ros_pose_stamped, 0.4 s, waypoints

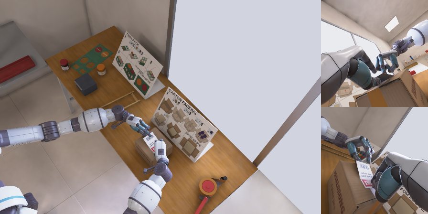R 921 -259 124, 34 41 -85, 53 66 53, 0, tips 30 55 100, 26 62 154, 8 54 93. L 913 -165 148, 25 -87 -43, -13 41 -90, 7, tips 23 -37 154, 24 -75 155, 9 -54 93. Base. Camera 369 -836 1828, 37 39 -84, 78 -63 5
right_pose: {position: {x: 0.9214, y: -0.2590, z: 0.1240}, orientation: {x: 0.321, y: 0.905, z: 0.262, w: 0.094}}
right_gripper: {position: 0.0000}
right_thumb: {thumb_x: 0.0299, thumb_y: 0.0549, thumb_z: 0.0996}
right_index: {index_x: 0.0256, index_y: 0.0615, index_z: 0.1540}
right_middle: {middle_x: 0.0080, middle_y: 0.0544, middle_z: 0.0934}
left_pose: {position: {x: 0.9130, y: -0.1654, z: 0.1482}, orientation: {x: -0.124, y: 0.836, z: -0.529, w: 0.074}}
left_gripper: {position: 0.0072}
left_thumb: {thumb_x: 0.0228, thumb_y: -0.0370, thumb_z: 0.1539}
left_index: {index_x: 0.0239, index_y: -0.0751, index_z: 0.1548}
left_middle: {middle_x: 0.0088, middle_y: -0.0541, middle_z: 0.0926}
base: {forward: 0.0000, left: 0.0000, turn_left: 0.000}

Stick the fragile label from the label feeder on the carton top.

right_pose: {position: {x: 0.9199, y: -0.2583, z: 0.1182}, orientation: {x: 0.325, y: 0.906, z: 0.255, w: 0.094}}
right_thumb: {thumb_x: 0.0300, thumb_y: 0.0550, thumb_z: 0.0997}
right_index: {index_x: 0.0266, index_y: 0.0529, index_z: 0.1500}
right_middle: {middle_x: 0.0080, middle_y: 0.0544, middle_z: 0.0933}
left_pose: {position: {x: 0.9125, y: -0.1236, z: 0.1571}, orientation: {x: -0.120, y: 0.836, z: -0.530, w: 0.071}}
left_gripper: {position: 0.0056}
left_thumb: {thumb_x: 0.0223, thumb_y: -0.0382, thumb_z: 0.1535}
left_index: {index_x: 0.0236, index_y: -0.0749, index_z: 0.1548}
left_middle: {middle_x: 0.0088, middle_y: -0.0530, middle_z: 0.0916}
base: {forward: 0.0001, left: 0.0000, turn_left: 0.001}
